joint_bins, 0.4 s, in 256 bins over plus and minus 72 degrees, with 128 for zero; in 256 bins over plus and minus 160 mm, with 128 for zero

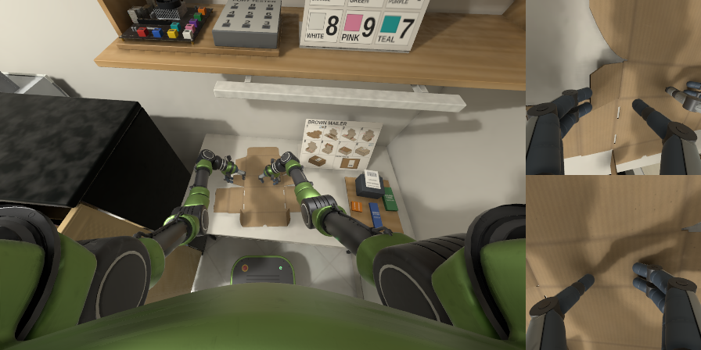R joints -10 27 43 50 -70 81, 588 -34 24, 0 13 -99, 1 -99 -13, 53, tips 0 -36 145, 12 35 147, -12 35 147. L joints 6 22 56 55 -87 77, 585 146 65, 1 -27 -96, 1 -96 27, 56, tips 0 35 145, 12 -37 147, -12 -37 147. Torso joints 761. Base. Head 0 60. Camera 99 2 950, 50 0 -87, 0 -100 0

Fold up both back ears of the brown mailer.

128 128 128 128 128 128 114 128 128 128 128 128 128 128 128 128 126 126 135 128 126 134 95 128 128 128 128 130 127 128 130 128 128 128 128 128 128 128
